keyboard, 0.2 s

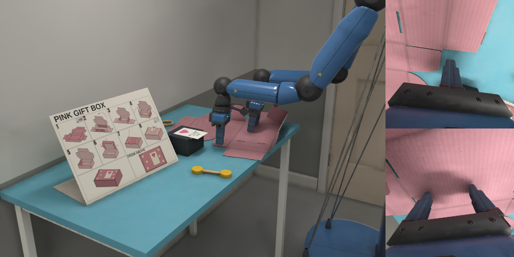R 256 676 1814, -13 99 6, -36 1 -93, 83. L 95 662 1608, -6 100 -2, -36 -4 -93, 0. Base. Camera 697, -1 35 94, 100 2 0

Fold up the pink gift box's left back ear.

R> f8 s1
